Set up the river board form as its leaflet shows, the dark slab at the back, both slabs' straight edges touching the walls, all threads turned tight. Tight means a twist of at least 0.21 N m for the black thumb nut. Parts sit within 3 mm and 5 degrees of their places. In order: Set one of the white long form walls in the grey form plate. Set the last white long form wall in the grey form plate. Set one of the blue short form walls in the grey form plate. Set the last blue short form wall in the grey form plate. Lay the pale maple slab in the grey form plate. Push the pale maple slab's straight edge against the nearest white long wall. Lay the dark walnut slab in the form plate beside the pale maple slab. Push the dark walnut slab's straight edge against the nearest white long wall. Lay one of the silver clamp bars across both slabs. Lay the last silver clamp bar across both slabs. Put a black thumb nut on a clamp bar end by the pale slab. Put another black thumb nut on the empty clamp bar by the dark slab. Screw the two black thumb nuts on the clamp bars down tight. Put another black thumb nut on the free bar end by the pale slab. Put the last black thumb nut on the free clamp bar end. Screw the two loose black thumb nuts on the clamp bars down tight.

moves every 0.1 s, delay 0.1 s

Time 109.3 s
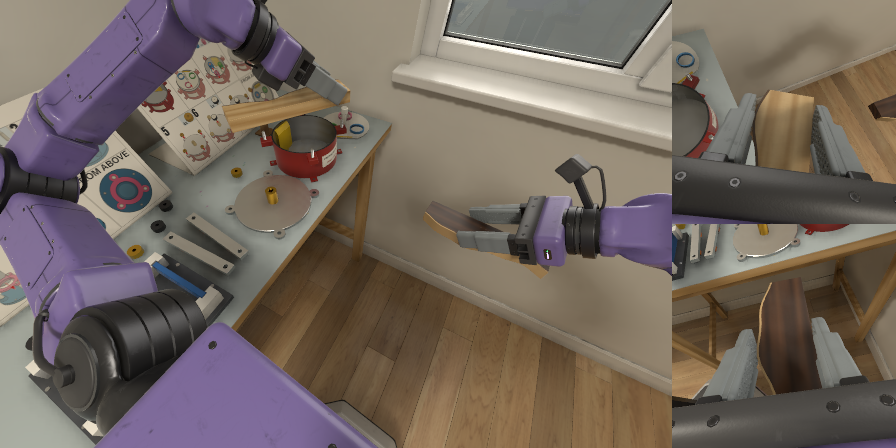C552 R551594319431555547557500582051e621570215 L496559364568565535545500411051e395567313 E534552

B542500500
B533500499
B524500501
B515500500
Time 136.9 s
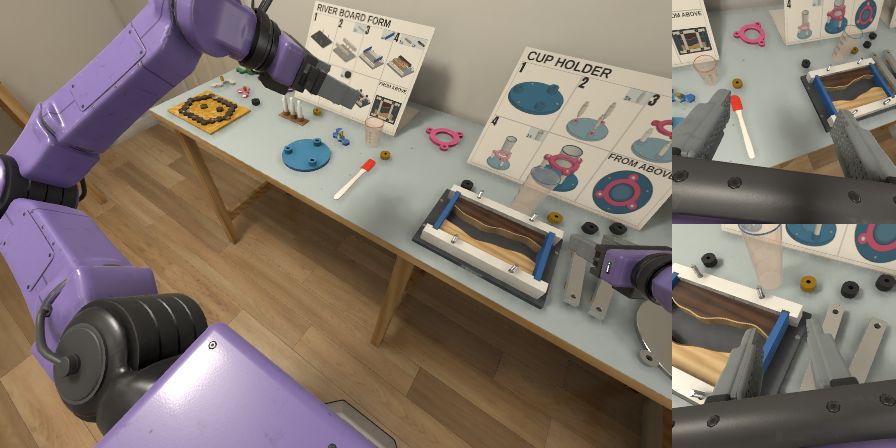C551 R614607320517557580599491486042e624567195 L499558365573557537545500411094e394569312 E534552

R539512497503527503500
R540513497503527503500
R541514497503527503500
R543518496503527503500
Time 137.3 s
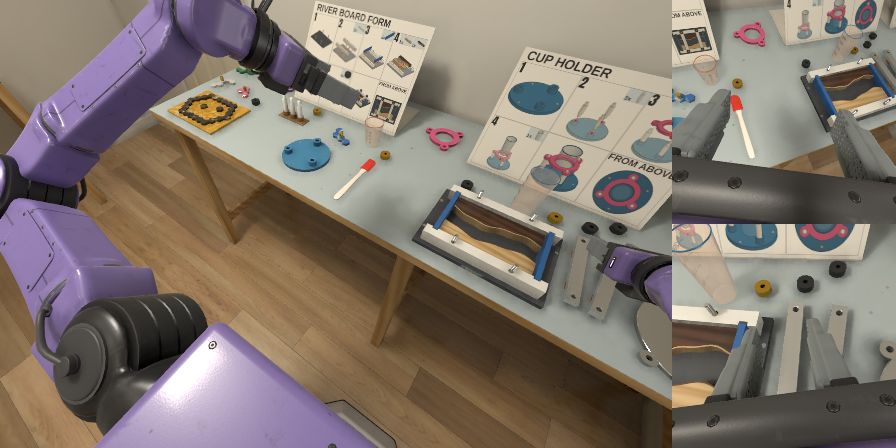C551 R625611320536556574591495460042e624569197 L499558365573557537545500411094e394569312 E534552

R543521496503525502500
R537525496503521502500
R528528497502516501500
R517527498501511501500e500513510
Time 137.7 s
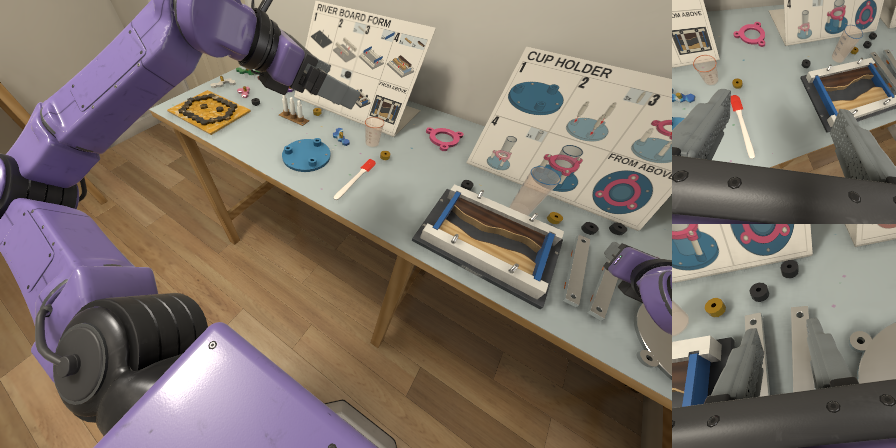C552 R637617319552556565579499438042e624571201 L499558365573557537545500411094e394569312 E534552

R509524499
R504516500
R501509500
hold
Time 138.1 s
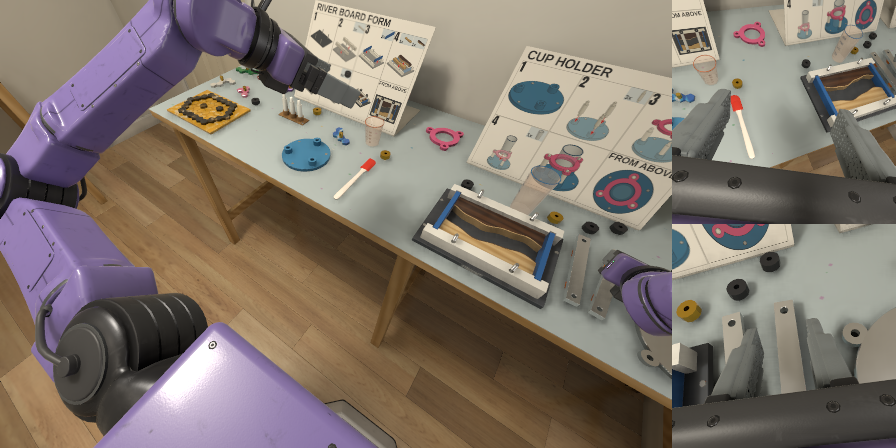C552 R641624318556556562574500433042e623574204 L499558365573557537545500411094e394569312 E534552

R500502499
hold
hold
hold
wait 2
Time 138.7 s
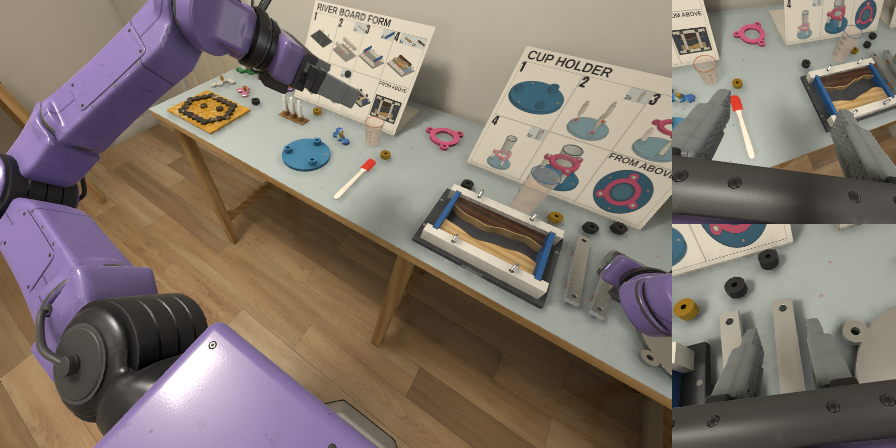C551 R641624318556556561574500433042e623574204 L499558365573557537545500411094e394569312 E534552

R501500499
hold
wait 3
R500508502
R500515503
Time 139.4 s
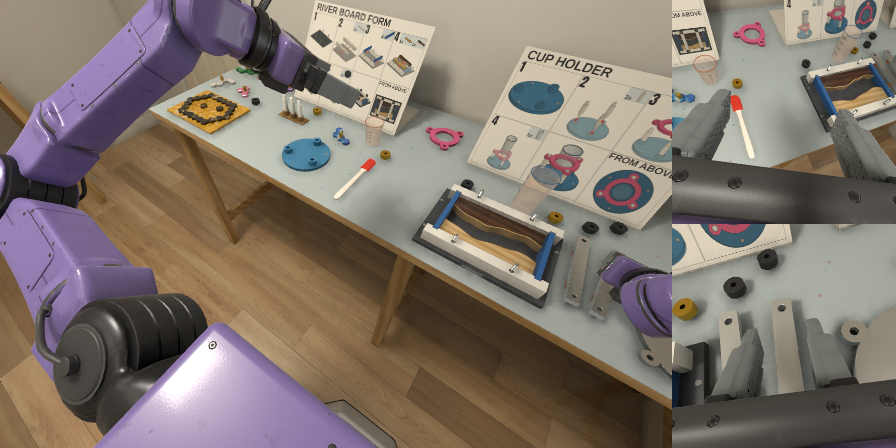C551 R641624318556556561574500433042e623574204 L499558365573557537545500411094e394569312 E534552

R500520503
R500520502
R500515501
hold
